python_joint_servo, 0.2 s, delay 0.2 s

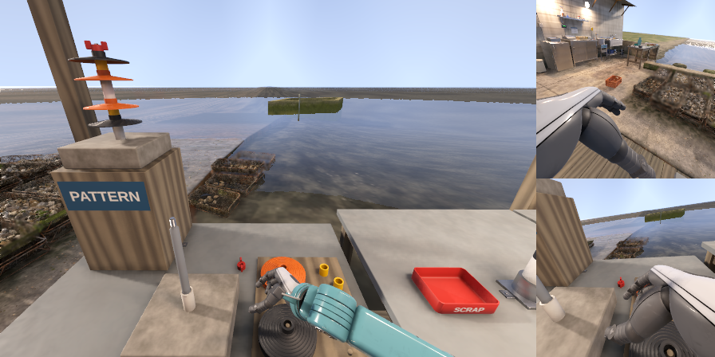R joints 36 35 -42 115 13 -57 98, 567 -108 128, 32 67 -67, 90 -43 0, 35, tips 15 12 125, 15 81 126, 6 44 74. L joints 8 139 21 138 -87 102 12, 379 423 416, 59 39 -70, 55 -84 0, 96, tips 15 12 123, 21 -106 124, 4 -106 125. Torso joints 245. Base. Head -16 23. Camera 183 -26 604, 89 -25 -39, -27 -96 0
right.servo_j([0.630, 0.617, -0.738, 1.999, 0.228, -0.993, 1.717])
right.gripper.move(0.035)
right.move_thumb(0.015, 0.012, 0.125)
right.move_index(0.015, 0.081, 0.126)
right.move_middle(0.006, 0.044, 0.074)
left.servo_j([0.139, 2.423, 0.358, 2.404, -1.511, 1.786, 0.209])
left.gripper.move(0.096)
left.move_thumb(0.015, 0.012, 0.123)
left.move_index(0.021, -0.106, 0.124)
left.move_middle(0.004, -0.106, 0.125)
torso.move(0.245)
base.move(0.000, 0.000, 0.000)
head.move(-0.278, 0.399)

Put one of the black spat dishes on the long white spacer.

right.servo_j([0.365, 0.802, -0.590, 2.173, 0.116, -0.979, 1.870])
right.gripper.move(0.036)
right.move_thumb(0.015, 0.011, 0.125)
left.servo_j([0.136, 2.424, 0.357, 2.404, -1.512, 1.785, 0.211])
head.move(-0.276, 0.400)
